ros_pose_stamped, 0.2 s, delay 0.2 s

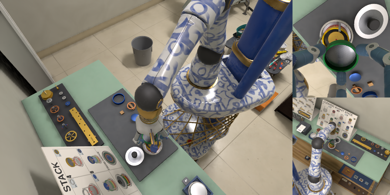R 418 264 99, 1 -1 -100, 80 -61 1, 54, tips 0 -36 146, 30 17 147, -30 17 147. Camera 484 521 737, -13 -55 -83, -96 27 -3
pose: {position: {x: 0.4183, y: 0.2636, z: 0.0989}, orientation: {x: 0.896, y: 0.444, z: 0.002, w: 0.005}}
gripper: {position: 0.0535}
thumb: {thumb_x: 0.0000, thumb_y: -0.0356, thumb_z: 0.1464}
index: {index_x: 0.0297, index_y: 0.0170, index_z: 0.1465}
middle: {middle_x: -0.0298, middle_y: 0.0174, middle_z: 0.1465}

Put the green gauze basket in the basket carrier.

pose: {position: {x: 0.4104, y: 0.2748, z: 0.0996}, orientation: {x: 0.896, y: 0.444, z: 0.001, w: 0.002}}
gripper: {position: 0.0386}
thumb: {thumb_x: 0.0000, thumb_y: -0.0294, thumb_z: 0.1450}
index: {index_x: 0.0225, index_y: 0.0126, index_z: 0.1447}
middle: {middle_x: -0.0226, middle_y: 0.0129, middle_z: 0.1447}
